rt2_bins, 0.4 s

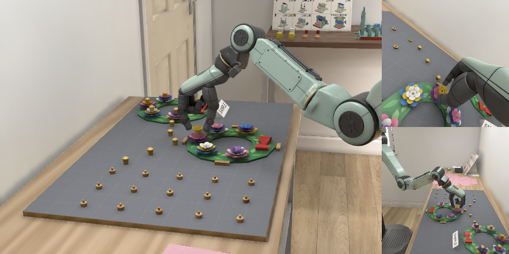R 698 -339 66, 4 0 -100, 99 -11 4, 16, tips 19 30 149, 21 78 151, 8 53 88, -13 48 78. Camera 461 947 550, 18 -92 -35, -98 -18 -3

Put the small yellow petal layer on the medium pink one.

0 128 128 121 128 128 129 224 128 128 128 128 128 128 128 128 128 128 128 128
